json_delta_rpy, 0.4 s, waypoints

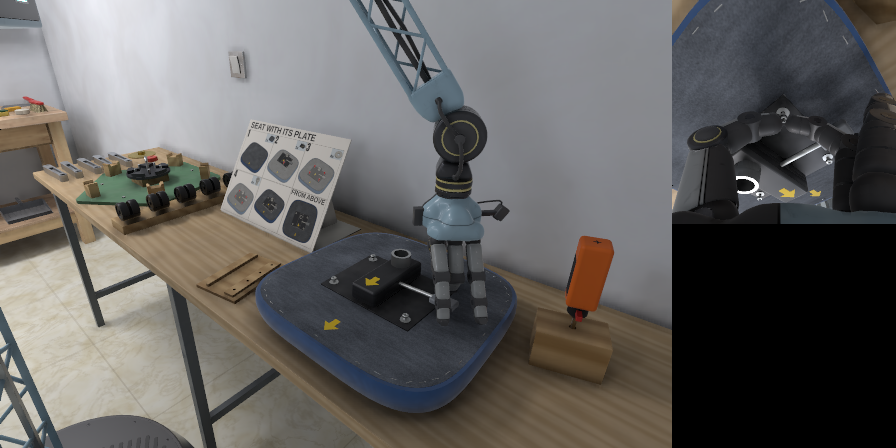R 811 -186 861, -1 -3 -100, -28 -96 4, 3, tips 0 -14 158, 30 110 169, 0 12 160, -30 105 170. Base. Camera 424 -736 1288, 28 86 -43, 95 -31 -2

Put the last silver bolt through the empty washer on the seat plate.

{"arm": {"position": {"x": 1.5, "y": -0.3, "z": -5.9}, "grip": 0.00, "thumb": {"thumb_x": 0.0, "thumb_y": 2.9, "thumb_z": -1.5}, "index": {"index_x": 0.0, "index_y": 4.1, "index_z": -3.3}, "middle": {"middle_x": 0.0, "middle_y": -4.8, "middle_z": -2.8}, "ring": {"ring_x": 0.0, "ring_y": 0.1, "ring_z": -0.1}}}
